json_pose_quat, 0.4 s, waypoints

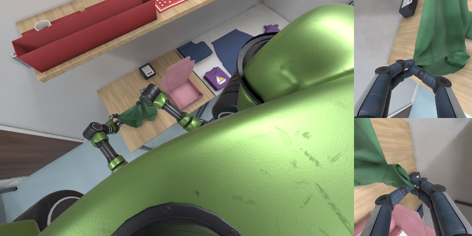R 536 -75 1102, 83 5 -56, 56 -7 82, 0, tips 0 -7 145, 12 3 148, -12 0 146. L 536 169 995, 69 -36 -63, -71 -23 -66, 0, tips 0 1 140, 12 -5 144, -12 -6 144. Base. Camera 75 -29 1800, 26 -18 -95, -56 -83 0
{"right": {"position": [0.536, -0.075, 1.102], "rotation": [0.304, 0.639, 0.610, 0.357], "gripper": 0.000, "thumb": [0.000, -0.007, 0.145], "index": [0.012, 0.003, 0.148], "middle": [-0.012, 0.000, 0.146]}, "left": {"position": [0.536, 0.169, 0.995], "rotation": [0.115, -0.665, 0.609, -0.417], "gripper": 0.000, "thumb": [0.000, 0.001, 0.140], "index": [0.012, -0.005, 0.144], "middle": [-0.012, -0.006, 0.144]}, "base": [0.000, 0.000, 0.000]}

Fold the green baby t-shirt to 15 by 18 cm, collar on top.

{"right": {"position": [0.582, -0.075, 1.060], "rotation": [0.299, 0.642, 0.612, 0.351], "thumb": [0.000, 0.019, 0.130], "index": [0.012, -0.020, 0.135], "middle": [-0.012, -0.019, 0.135]}, "left": {"position": [0.581, 0.172, 0.957], "rotation": [0.096, -0.670, 0.609, -0.414], "thumb": [0.000, -0.010, 0.133], "index": [0.012, 0.006, 0.138], "middle": [-0.012, 0.007, 0.138]}}
